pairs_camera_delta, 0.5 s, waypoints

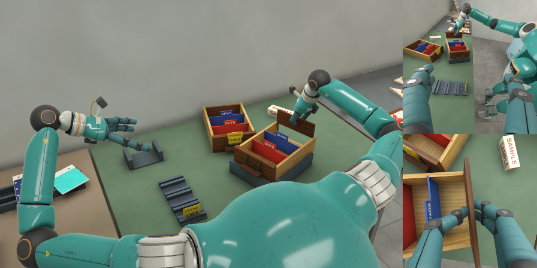R 354 -46 1474, -13 55 82, 74 -50 45, 1, tips 0 -8 143, 12 9 147, -12 9 147. L -174 5 1062, 86 17 49, 39 41 -83, 126, tips 0 75 145, 12 -74 147, -12 -74 147. Base. Camera 970, -3 -82 -57

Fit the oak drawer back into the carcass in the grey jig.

R: position x=+0 y=+3 z=+2 rotation rx=+0.3 ry=-0.3 rz=+0.6 grip=-1 thumb thumb_x=+0 thumb_y=+24 thumb_z=-14 index index_x=+0 index_y=-23 index_z=-12 middle middle_x=+0 middle_y=-23 middle_z=-12 | L: position x=+0 y=+0 z=+0 | base forward=+0 left=+0 turn_left=+0.0
